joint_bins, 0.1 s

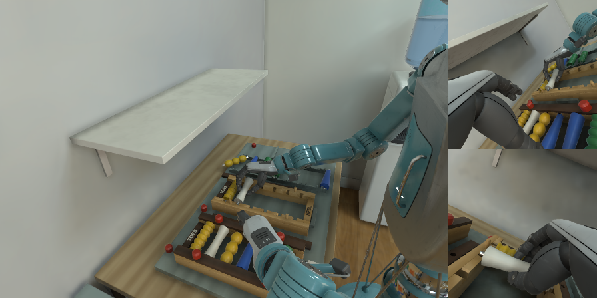R joints 28 9 -46 92 -16 -45 65, 557 11 70, 38 37 -85, 91 -2 41, 17, tips 14 31 124, 21 63 125, 4 63 125. L joints -13 69 5 118 107 -34 -38, 420 283 170, 20 -39 -90, -70 59 -41, 96, tips 15 12 123, 21 -106 124, 4 -106 125. Torso joints 303. Base. Camera 315 623 618, 39 -77 -50, -91 -42 -6

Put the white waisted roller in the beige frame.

125 129 130 126 129 137 132 5 128 128 128 128 128 128 128 128 128 128 128 128 128 128 128 128 255 128 128 128 128 128 128 128 128 128 128 128 128 128
